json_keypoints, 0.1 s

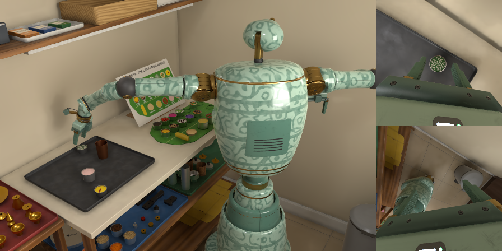R 339 -389 92, 0 0 -100, 0 -100 0, 110. L 233 835 81, 13 32 -94, 92 -39 -1, 63. Base. Camera -1391 404 994, 88 -6 -47, -8 -100 -3
{"right": {"points": [339.4, -388.9, 212.2, 339.0, -323.7, 92.3, 339.0, -453.7, 92.2]}, "left": {"points": [217.8, 796.2, 193.6, 271.8, 818.6, 80.8, 195.2, 851.2, 81.3]}, "base": [0.0, 0.0, 0.000]}

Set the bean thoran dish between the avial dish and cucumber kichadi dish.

{"right": {"points": [339.5, -389.1, 212.1, 339.0, -323.9, 92.2, 339.0, -453.9, 92.0]}, "left": {"points": [217.9, 794.9, 179.2, 271.8, 817.2, 66.4, 195.3, 849.8, 66.9]}}
